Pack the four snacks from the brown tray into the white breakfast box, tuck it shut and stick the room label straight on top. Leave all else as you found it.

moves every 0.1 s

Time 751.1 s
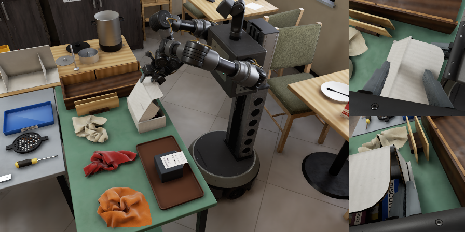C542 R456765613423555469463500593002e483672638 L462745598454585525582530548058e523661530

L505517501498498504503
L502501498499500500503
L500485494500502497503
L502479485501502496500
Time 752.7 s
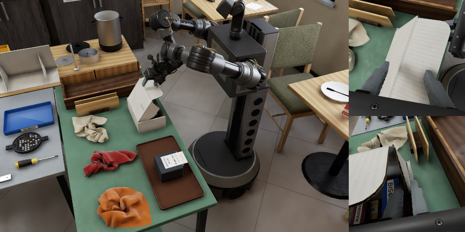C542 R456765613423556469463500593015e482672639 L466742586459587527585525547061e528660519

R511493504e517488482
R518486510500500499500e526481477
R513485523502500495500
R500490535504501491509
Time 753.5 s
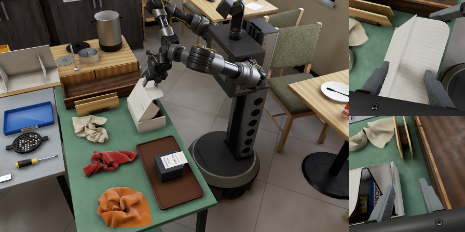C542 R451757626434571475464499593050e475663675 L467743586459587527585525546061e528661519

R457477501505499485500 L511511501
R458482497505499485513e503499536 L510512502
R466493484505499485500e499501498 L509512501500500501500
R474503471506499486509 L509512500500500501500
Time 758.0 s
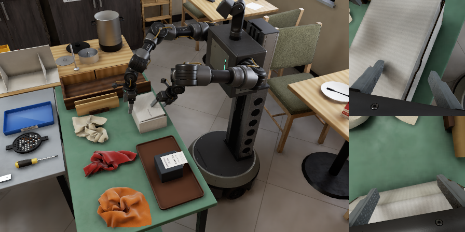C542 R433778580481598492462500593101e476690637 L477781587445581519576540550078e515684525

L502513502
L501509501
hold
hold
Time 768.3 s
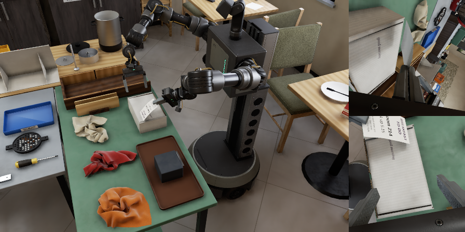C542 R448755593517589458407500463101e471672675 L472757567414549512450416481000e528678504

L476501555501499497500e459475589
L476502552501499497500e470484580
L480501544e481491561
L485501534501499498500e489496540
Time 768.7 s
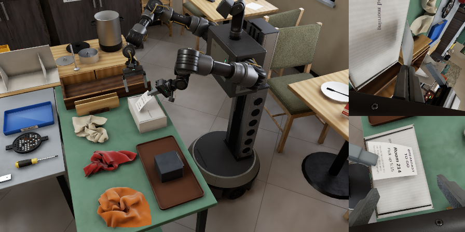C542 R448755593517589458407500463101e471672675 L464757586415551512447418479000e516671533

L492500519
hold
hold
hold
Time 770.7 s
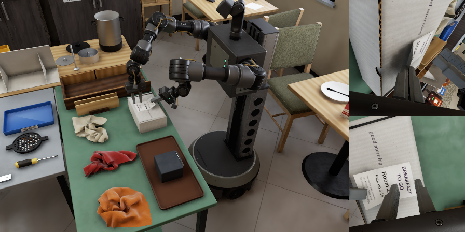C542 R450771583505599487407499463028e476678644 L468775591415552512447418479000e508690544

R518524508
R513522506
R507518503
R502512500
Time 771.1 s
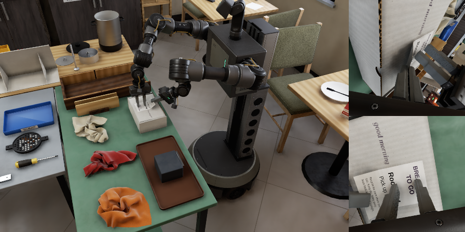C542 R454779584505599487407499463028e474682647 L468775591415552512447418479000e508690544

R501509500 L500500500500500500513
hold
hold
hold
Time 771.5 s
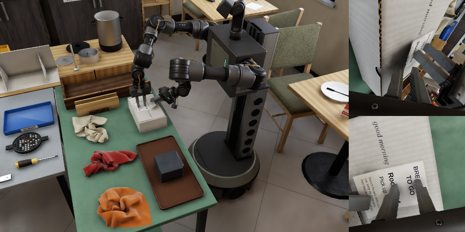C542 R454779584505599487407500463028e474682647 L468775591415552512447418479013e508690544

L502499500
L511497500
L520493499
R500501500 L520487493
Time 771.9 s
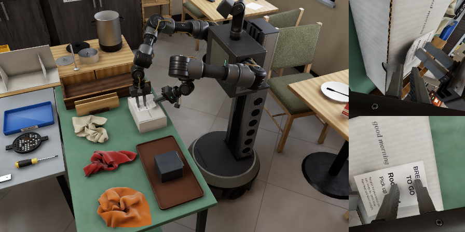C542 R454779584505599487407500463028e474682647 L474774591416552512447418479013e507689549

R503496501 L513481484e505477509
R517493507 L510474470e512462489
R530492511 L512468463e518457470
R530499512 L512472468e517469464
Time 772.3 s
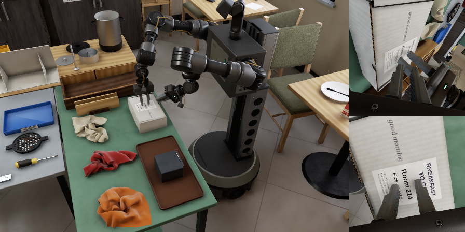C542 R461777587505599487407499462028e473679650 L478764580415552512447418479013e511677547

R519506508 L508482480
R506510503 L503493491
R500510501
hold
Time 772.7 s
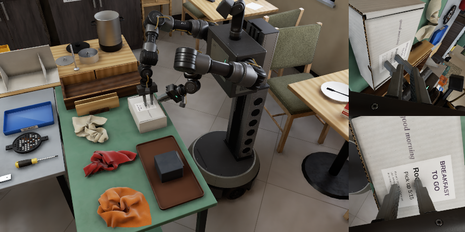C542 R464779588505599486407499463028e473680652 L479761577415552512447418479013e514673539

hold
hold
R500504501501500499500
L499500500
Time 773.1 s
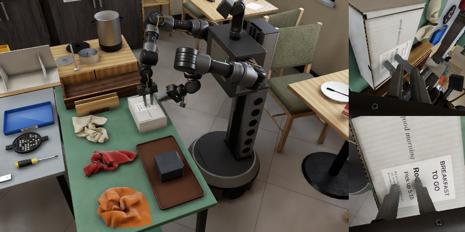C542 R464779588504599486407499462028e473680652 L479761577415552512447418479013e514673539

hold
hold
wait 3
L499501499
hold
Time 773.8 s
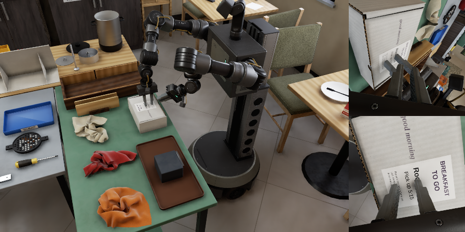C542 R464779588504599486407499462028e473680652 L479760577415552512447418479013e514673538

hold
hold
R500494501 L501496491500500500505
R500483502500500499508 L502491480500500500516
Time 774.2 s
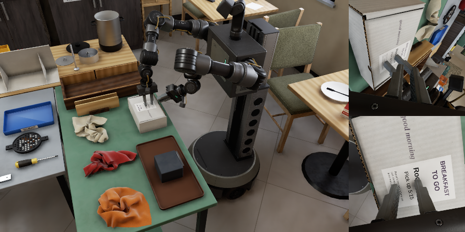C542 R464779589505599487407499462028e473680652 L479760576415552512447418479013e515674536

R497468505499500499500 L504486466
R494461511497500499524 L506483457500500500517
R489459521495500498500 L507480451
R485463530493500497514 L507480452
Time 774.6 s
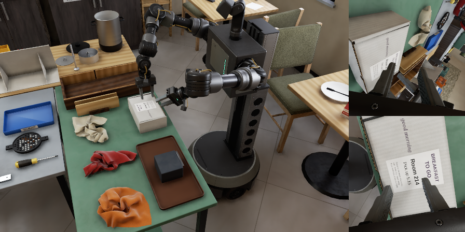C542 R462766592506598483407499463052e473672661 L481755561416552511446418479040e529683500

R485471531493500496500 L505485466
R488478525495500497500 L503492484
R493487514497500498500
L499500500
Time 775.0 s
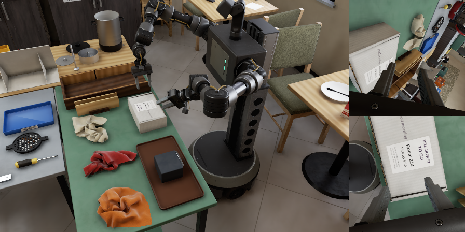C542 R457757602509597476407500463060e473668675 L482750552416552511447418479040e543690484

hold
hold
hold
hold
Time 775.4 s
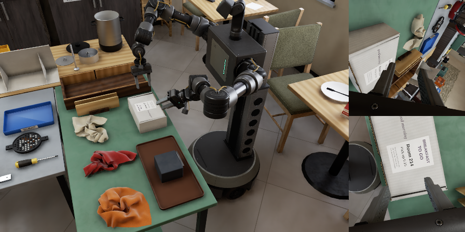C542 R457757602510597476407500463060e473668675 L482751552415552512447418479040e544691484

hold
R500500501 L501500501
R500500501 L501500501
hold
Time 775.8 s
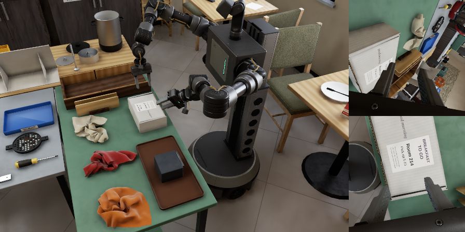C542 R457757602510597476407500463060e473668675 L482751552415552512447418479040e543690484

hold
hold
hold
R500500500
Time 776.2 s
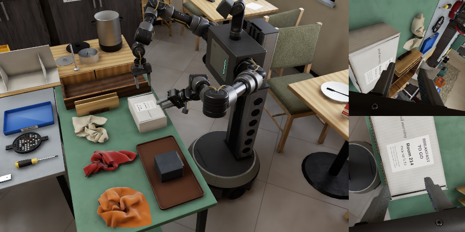C542 R457757602510597476407500463060e473668676 L482751552415552511447418479040e543690484

hold
hold
hold
hold
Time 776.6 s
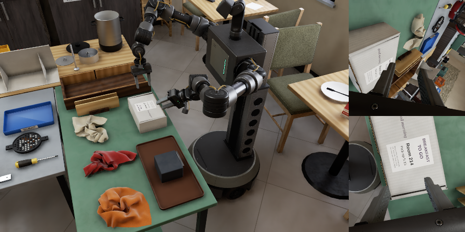C542 R457757602510597476407500463060e473668676 L482751552415552511447418479040e543690484

done
